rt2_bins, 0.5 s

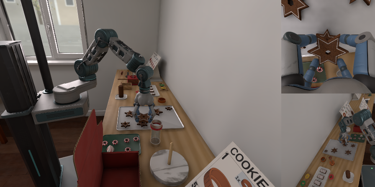R 468 -230 67, 0 0 -100, 37 -93 0, 80, tips 0 -50 157, 49 0 157, 0 49 157, -50 0 158. Base. Camera 190 -887 540, 33 85 -42, 93 -35 2

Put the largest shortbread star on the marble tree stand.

0 123 77 196 128 128 128 153 128 128 128 128 128 128 128 128 128 128 128 128 128 128 128
